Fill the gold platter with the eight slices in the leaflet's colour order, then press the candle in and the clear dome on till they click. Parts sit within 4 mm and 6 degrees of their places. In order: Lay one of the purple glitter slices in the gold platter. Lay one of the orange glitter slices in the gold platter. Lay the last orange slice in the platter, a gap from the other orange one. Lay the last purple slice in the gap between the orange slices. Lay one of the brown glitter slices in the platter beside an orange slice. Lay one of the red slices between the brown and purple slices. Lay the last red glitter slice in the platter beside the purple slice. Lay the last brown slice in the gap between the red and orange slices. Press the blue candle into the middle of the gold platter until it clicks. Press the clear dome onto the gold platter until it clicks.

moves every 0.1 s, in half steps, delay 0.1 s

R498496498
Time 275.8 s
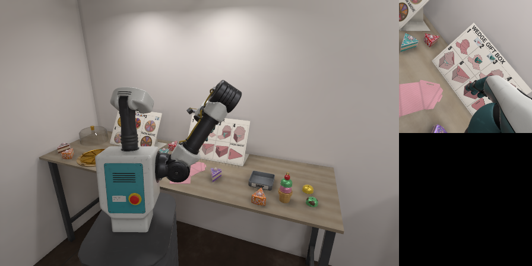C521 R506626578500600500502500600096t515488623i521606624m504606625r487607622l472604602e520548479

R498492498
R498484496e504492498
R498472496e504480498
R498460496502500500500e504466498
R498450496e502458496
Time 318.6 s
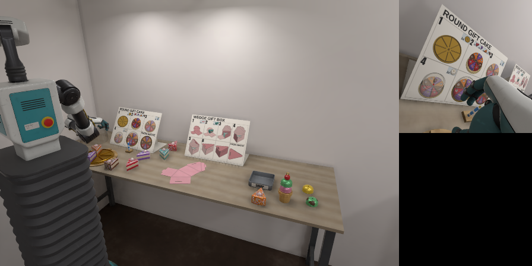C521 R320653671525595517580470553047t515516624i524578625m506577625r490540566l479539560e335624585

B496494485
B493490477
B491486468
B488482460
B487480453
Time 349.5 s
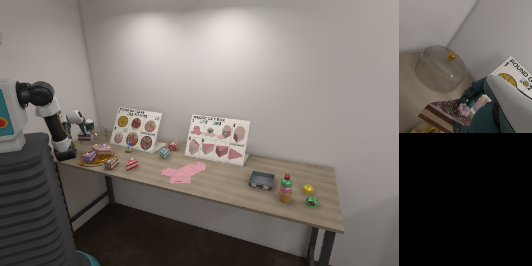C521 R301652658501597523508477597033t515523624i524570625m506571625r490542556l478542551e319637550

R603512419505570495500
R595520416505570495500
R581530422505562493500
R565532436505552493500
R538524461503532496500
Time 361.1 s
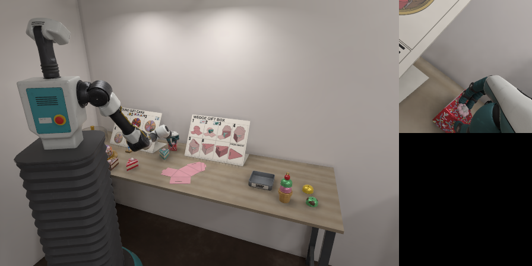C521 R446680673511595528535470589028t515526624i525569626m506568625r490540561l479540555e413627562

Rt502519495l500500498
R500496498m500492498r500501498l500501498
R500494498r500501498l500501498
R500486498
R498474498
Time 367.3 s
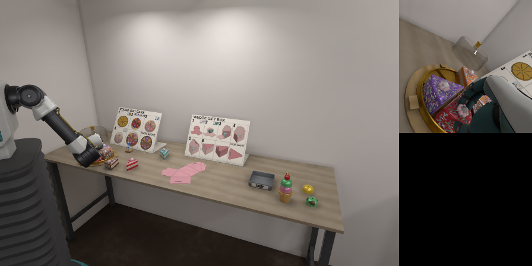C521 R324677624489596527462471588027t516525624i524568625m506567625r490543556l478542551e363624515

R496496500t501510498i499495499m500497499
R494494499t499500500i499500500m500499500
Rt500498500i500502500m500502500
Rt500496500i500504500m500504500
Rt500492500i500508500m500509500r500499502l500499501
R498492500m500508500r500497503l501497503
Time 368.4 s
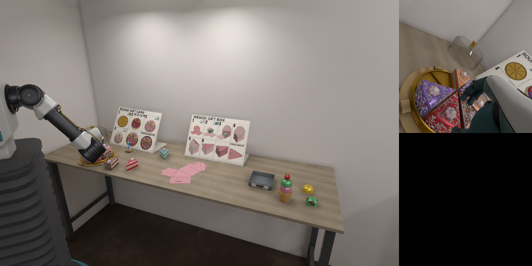C521 R331667624495598520470480593046t516516624i524578625m506578625r490540562l478539556e374615519

R598484524475562497500r500500502
R586496526478568505500r500500502l501500502
R577502521481570508500r500500502
R568508512481570512500r500500502l500500502
R561510503484570514500l500500501
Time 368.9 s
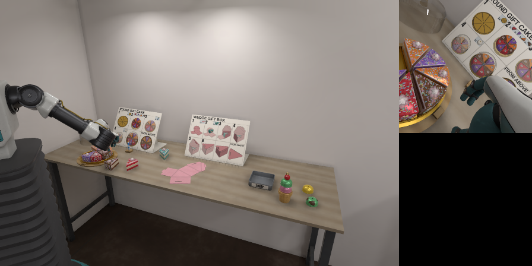C521 R352666628497600502524499597046t516516624i524578625m506578625r490540565l479539559e379608528

R554508495484568516500r500500501
R547504488484568518500
R540496483484568518500
R536490480484568518500
R534486480486570518500
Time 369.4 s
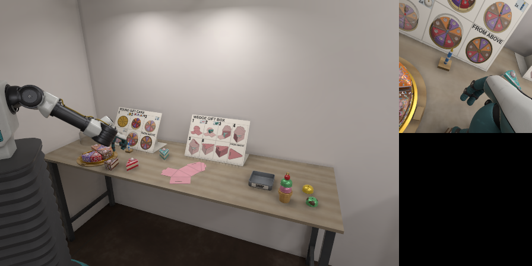C521 R363667625480598495571518568046t516516624i524578625m506578625r490540566l479539559e381604533

R534482478488570516500
R535480476487572512500
R537480473487570508500
R541484469488570503500
R547488468490570501500
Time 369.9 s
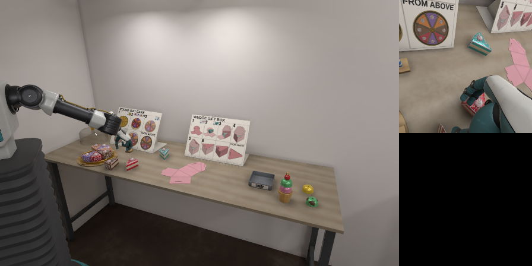C521 R371664620470595500593529520046t516516624i524578625m506578625r490540566l479539559e386594537

R548492468492572499500
R550498468492572499500
R547502468494572501500
R543504473496570500500
R536504478498560500500
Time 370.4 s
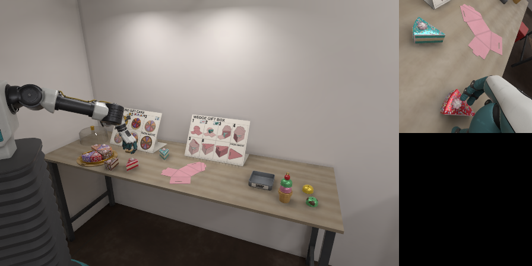C521 R384664612474596514585529457046t516516624i524578625m506578625r490540566l479539559e390581542

R526504481498546500500
R516500486498526500500
hold
R500496498500502500500
hold
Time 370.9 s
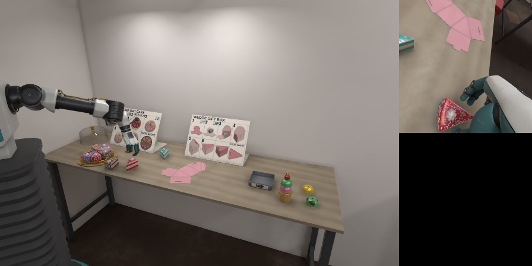C521 R388665610477596518573529439046t516516624i524578625m506578625r490540566l479539559e391579543

hold
hold
hold
R498494496
hold
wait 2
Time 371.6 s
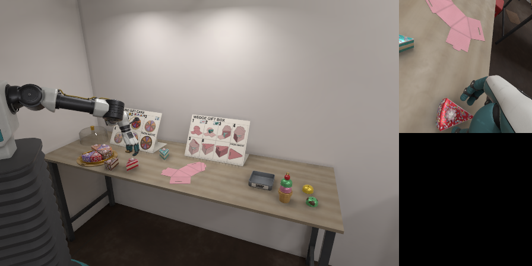C521 R388665610477596519574529439046t516516624i524578625m506578625r490540566l479539559e391578543

R502526498
R502554496502502500500
R497568494
R498554498
R496540498
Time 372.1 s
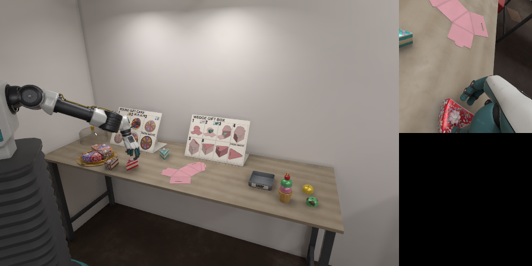C521 R389675610477595519573530438046t516516624i524578625m506578625r490540566l479539559e384597538

R496528498
R498514498
hold
hold
hold
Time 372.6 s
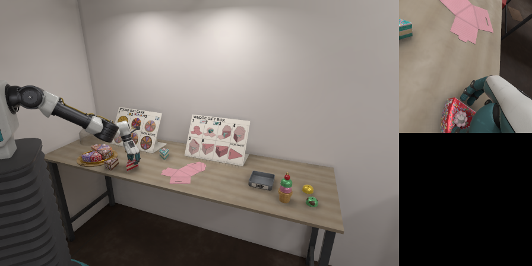C521 R388680610477595519573530439046t516516624i524578625m506578625r490540566l479539559e381603538

Rt499506500i500494500m500495500
Rt499512500i500488500m500489500
R498498498t500512500i500488500m500489500
Rt501503499i499498499m501500500
Rt502512497i498497498m500499498r500500498l500500498
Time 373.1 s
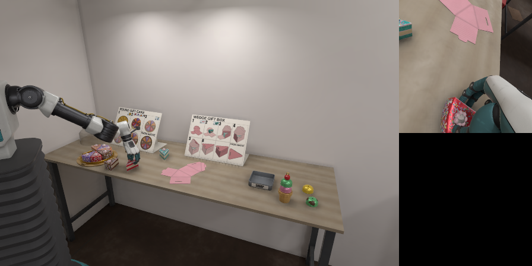C521 R389680609477595520573530439038t514519625i525571626m506571626r490540566l479539559e381602537

Rt502520495i498493498m500495498r500500497l501500497
Rt502521495i499490498m499492497
Rt502520495i499488498m499491497r500500497l501501497
R498496500t502520495m500490497r500500497
R498492500l500500498
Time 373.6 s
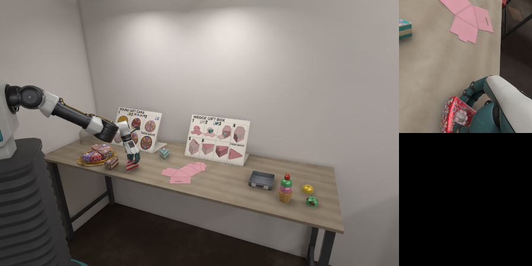C521 R388680609477595520573530439036t515521624i524573625m506572625r490540562l479540556e381603537

R498482500m500491498r500500497l500500498
R496468500500498500500
R487450508500488500500r500501497l500501498
R476438515498474502500
R459436527498454502500
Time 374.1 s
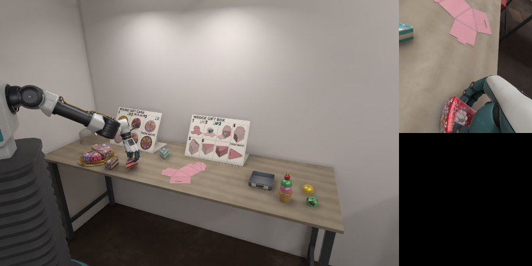C521 R387674610477595519576530442036t515521624i524573626m506572625r490541558l479540553e385594539

R444438535498440502500r499501499l500501499
R432442538500430502500
R430446537502430500500
R427456533504428498500r500501499l500501499
R425466527504430498500
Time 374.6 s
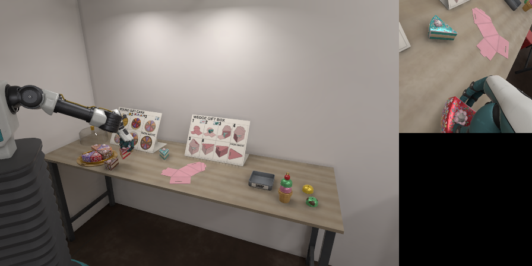C521 R373660618470595504594530488036t515521624i524573626m506572625r490542557l478541551e385594541

R422474520502430500500
R419476516502430500500
R415478510502428500500
R408478507502428500500
R402480504500430500500
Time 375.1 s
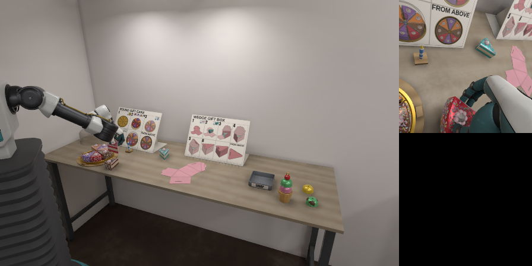C521 R354654622473596488585529544036t515521624i524573626m506572625r490543556l478542551e375607541

R392480505500430500500
R384484510500432502500
R382490520500434502500
R380500537500436502500
R379508549502438500500
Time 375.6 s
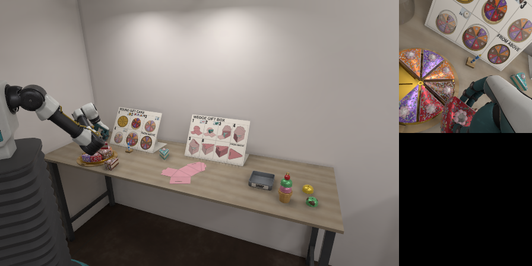C521 R328651624483595475548530583036t515521624i524573626m506572625r490543556l478542551e347626545

R380518559502440498500
R383528563502444496500
R396532555500452496500
R416530542500462496500
R452518522500478498500
